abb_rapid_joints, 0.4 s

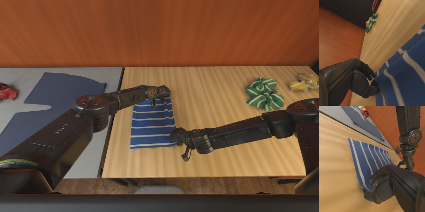R joints 70 42 -125 120 4 -43 80, 364 -81 804, 0 1 -100, 73 68 1, 22, tips 12 23 105, 18 56 105, 3 57 105, -11 57 102, -23 59 92. L joints 63 4 -102 39 104 -11 -53, 654 -31 803, 40 0 -92, -37 92 -16, 22, tips 12 -22 104, 17 -57 105, 3 -57 105, -11 -57 102, -23 -59 92. Torso joints 783. Base. Head 0 54. Camera 127 -1 1443, 58 0 -82, 0 -100 0
T_ROB_R: MoveAbsJ [70.0,42.3,-124.5,119.5,4.3,-43.0,79.7], vmax, fine, tool0;
T_ROB_R: g_MoveTo 21.5;
T_ROB_R: Set_thumb [12.1,22.5,104.6];
T_ROB_R: Set_index [17.6,56.4,104.9];
T_ROB_R: Set_middle [3.3,56.9,105.0];
T_ROB_R: Set_ring [-10.8,57.0,102.2];
T_ROB_R: Set_little [-23.3,58.9,92.1];
T_ROB_L: MoveAbsJ [63.3,4.2,-101.7,39.5,103.9,-11.1,-53.2], vmax, fine, tool0;
T_ROB_L: g_MoveTo 22.4;
T_ROB_L: Set_thumb [12.4,-22.0,104.5];
T_ROB_L: Set_index [17.5,-56.8,105.1];
T_ROB_L: Set_middle [3.3,-57.1,105.2];
T_ROB_L: Set_ring [-10.7,-57.2,102.3];
T_ROB_L: Set_little [-23.3,-59.0,92.1];
Set_torso [783.2];
Set_base [0.0,0.0,0.0];
Set_head [0.0,54.4];

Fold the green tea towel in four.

T_ROB_R: MoveAbsJ [72.8,45.1,-125.2,122.7,6.2,-42.9,78.1], vmax, fine, tool0;
T_ROB_R: g_MoveTo 22.9;
T_ROB_R: Set_thumb [12.6,21.2,104.5];
T_ROB_R: Set_index [17.6,57.3,104.9];
T_ROB_R: Set_middle [3.3,57.0,105.0];
T_ROB_R: Set_ring [-10.8,58.0,102.2];
T_ROB_R: Set_little [-23.3,59.1,92.1];
T_ROB_L: MoveAbsJ [68.9,5.3,-110.8,45.1,99.2,-8.5,-38.5], vmax, fine, tool0;
T_ROB_L: g_MoveTo 25.1;
T_ROB_L: Set_thumb [12.3,-20.9,104.5];
T_ROB_L: Set_index [17.4,-57.8,105.1];
T_ROB_L: Set_middle [3.3,-58.8,105.2];
T_ROB_L: Set_ring [-10.7,-58.7,102.3];
T_ROB_L: Set_little [-23.3,-60.6,92.1];
Set_base [0.0,-0.2,0.0];
Set_head [-0.1,54.4];
